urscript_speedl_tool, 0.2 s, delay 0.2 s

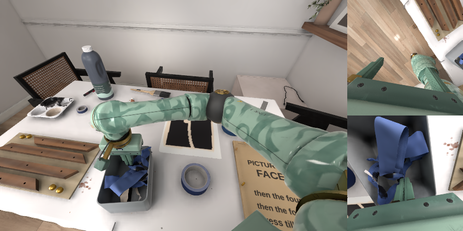R -152 447 241, -1 100 -1, -100 -1 -1, 1. L -510 180 -49, 0 100 0, 88 0 48, 110. Base. Head -29 44. Camera 1270, 0 69 72, 100 0 0

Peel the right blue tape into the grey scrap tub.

speedl(in_tool([0.000, 0.000, 0.000, 0.00, 0.00, 0.00]), a=5) # right
rq_move(255) # right
speedl(in_tool([0.000, 0.000, 0.000, 0.00, 0.00, 0.00]), a=5) # left
rq_move(0) # left
set_base([0.000, 0.000, 0.00])
set_head([0.00, 0.00])
